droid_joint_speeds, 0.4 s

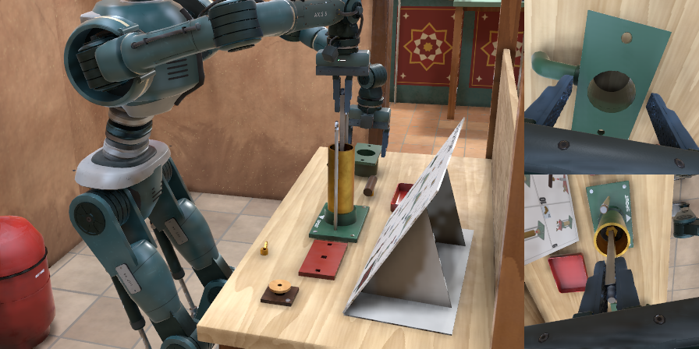R joints 107 11 -100 78 108 -87 -30, 491 -4 285, 0 0 -100, -100 -9 0, 10. L joints 85 51 -108 82 91 -71 -59, 498 330 67, -5 1 -100, 100 0 -5, 84. Torso joints 416. Base. Camera 743 -1390 681, -28 89 -37, 96 29 -3

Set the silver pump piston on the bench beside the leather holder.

[0.23, -0.06, 0.13, -0.22, 0.18, -0.28, -0.10, 1.00, 0.32, -0.06, 0.06, 0.29, 0.10, -0.29, 0.30, 0.26, -0.001, 0.000, 0.000, 0.000]
